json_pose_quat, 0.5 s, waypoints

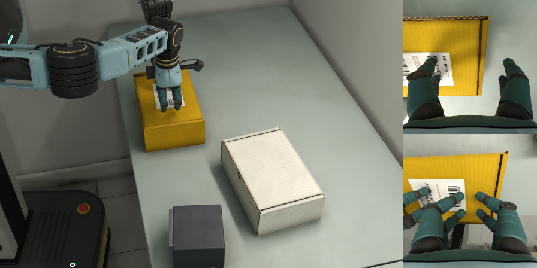R 494 -51 114, -1 6 -100, 17 -98 -6, 18, tips 19 -17 131, 19 17 131, -19 20 131, -19 -17 131. L 468 108 93, 1 1 -100, -17 99 1, 112, tips 19 66 131, 19 -66 131, -19 -68 130, -19 66 131. Base. Camera 576 -1136 1003, 0 73 -68, 100 -1 -1
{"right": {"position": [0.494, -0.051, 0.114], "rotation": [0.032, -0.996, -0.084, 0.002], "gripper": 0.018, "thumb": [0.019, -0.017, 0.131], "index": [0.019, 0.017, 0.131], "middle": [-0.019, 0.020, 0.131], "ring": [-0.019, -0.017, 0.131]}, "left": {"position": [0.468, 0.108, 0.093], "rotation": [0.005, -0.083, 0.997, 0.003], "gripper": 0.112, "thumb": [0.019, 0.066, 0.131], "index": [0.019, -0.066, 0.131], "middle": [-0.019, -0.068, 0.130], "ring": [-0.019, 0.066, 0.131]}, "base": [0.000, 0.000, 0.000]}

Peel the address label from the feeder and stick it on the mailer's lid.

{"right": {"position": [0.496, -0.053, 0.115], "rotation": [0.015, -0.996, -0.084, 0.002], "middle": [-0.019, 0.017, 0.131]}, "left": {"position": [0.467, 0.112, 0.085], "rotation": [-0.004, -0.086, 0.996, 0.025], "gripper": 0.101, "index": [0.019, -0.057, 0.134], "middle": [-0.019, -0.048, 0.136]}}
